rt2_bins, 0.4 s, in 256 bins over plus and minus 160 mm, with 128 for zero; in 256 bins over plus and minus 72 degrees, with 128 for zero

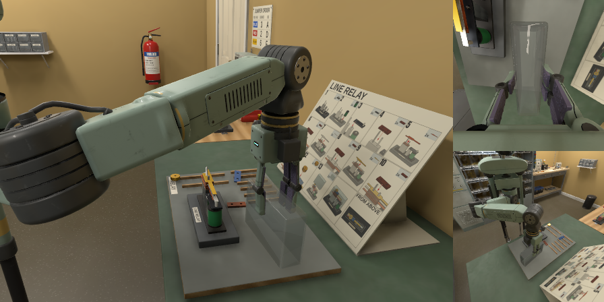R 760 31 954, 1 0 -100, 92 40 1, 43. Base. Camera 696 -510 1266, -5 93 -37, 100 5 1

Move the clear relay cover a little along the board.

0 128 128 124 128 128 128 179 128 128 128
